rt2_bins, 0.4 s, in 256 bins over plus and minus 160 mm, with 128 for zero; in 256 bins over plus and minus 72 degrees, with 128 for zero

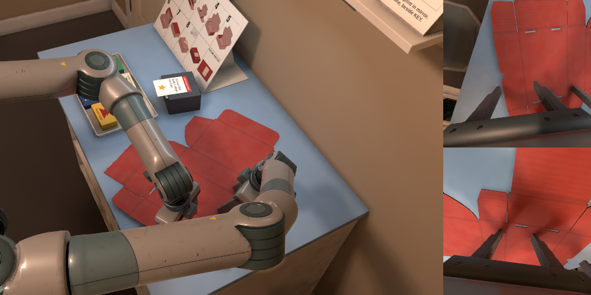R 671 -195 779, -13 41 -90, -95 -30 0, 80. L 499 -188 809, 16 5 -99, 94 30 16, 90. Base. Camera 106 -643 1900, 47 42 -78, 74 -67 8

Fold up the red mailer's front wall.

0 128 128 128 128 128 128 96 134 130 114 129 127 128 76 128 128 128
